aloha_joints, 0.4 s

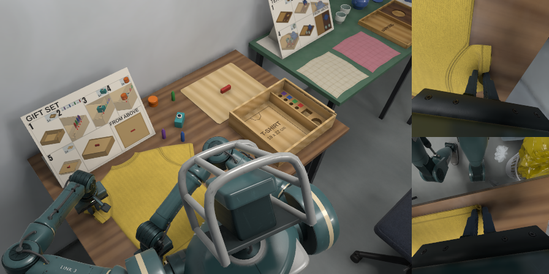R joints 91 -21 -107 95 -91 73 -78, 230 163 14, 2 0 -100, -24 97 -1, 12. L joints 87 53 -103 94 81 -71 57, 506 293 15, 12 3 -99, -24 97 0, 14. Torso joints 319. Base. Camera -240 226 1172, 58 -29 -76, -44 -90 1
[1.521, 0.924, -1.793, 1.640, 1.416, -1.244, 0.994, 0.12, 1.591, -0.360, -1.873, 1.664, -1.594, 1.271, -1.362, 0.11, 0.319, 0.000, 0.000, 0.000]

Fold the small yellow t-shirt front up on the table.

[1.514, 0.905, -1.792, 1.636, 1.409, -1.242, 1.012, 0.03, 1.589, -0.338, -1.881, 1.684, -1.599, 1.263, -1.363, 0.03, 0.318, 0.000, 0.000, 0.000]
